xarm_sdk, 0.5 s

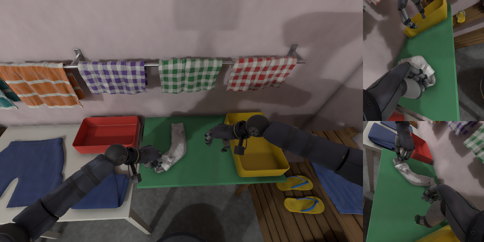R 497 -148 922, -1 0 -100, 54 84 0, 47, tips 15 16 125, 21 78 125, 4 78 125, -12 78 122, -28 81 109. L 443 119 849, 1 -2 -100, -58 81 -2, 0, tips 17 -47 121, 26 -57 125, 4 -52 124, -12 -50 122, -28 -51 109. Base. Head 0 50. Camera 127 0 1534, 64 0 -77, 0 -100 0
right.set_servo_cartesian([497.1, -148.4, 922.5, -179.9, -0.4, 147.6])
right.set_gripper_position(420)
right.move_thumb(15.1, 15.7, 124.6)
right.move_index(21.0, 78.0, 125.2)
right.move_middle(3.9, 78.2, 125.0)
right.move_ring(-12.3, 78.5, 121.7)
right.move_little(-27.7, 80.6, 109.4)
left.set_servo_cartesian([443.3, 118.6, 849.1, -178.8, -0.2, -144.4])
left.set_gripper_position(0)
left.move_thumb(17.4, -46.7, 120.9)
left.move_index(25.8, -56.7, 125.4)
left.move_middle(4.2, -52.5, 123.8)
left.move_ring(-12.3, -50.0, 121.7)
left.move_little(-27.8, -51.4, 109.5)
base.move(0.0, 0.0, 0.0)
head.move(0.0, 50.1)

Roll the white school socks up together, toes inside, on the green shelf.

right.set_servo_cartesian([497.1, -148.5, 922.3, -179.9, -0.4, 147.6])
right.move_thumb(15.0, 16.1, 124.6)
right.move_index(21.0, 78.2, 125.2)
right.move_middle(4.0, 78.9, 124.9)
right.move_ring(-12.3, 79.4, 121.7)
right.move_little(-27.7, 80.5, 109.4)
left.set_servo_cartesian([448.9, 110.7, 859.5, -192.8, -0.2, -144.3])
left.set_gripper_position(4)
left.move_thumb(19.2, -71.4, 106.9)
left.move_index(19.5, -36.9, 116.3)
left.move_middle(4.5, -45.8, 120.2)
left.move_ring(-12.3, -49.5, 121.7)
left.move_little(-27.8, -51.8, 109.4)
base.move(-0.1, 0.0, 0.0)
head.move(0.1, 50.1)
